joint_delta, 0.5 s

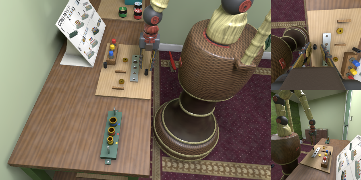R joints -15 4 45 113 3 18 -75, 404 103 103, 1 2 -100, 100 -5 1, 35. Torso joints 267. Base. Camera 487 881 835, -3 -64 -77, -100 -1 5

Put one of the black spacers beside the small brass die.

R520512517500484473495500 B500500500
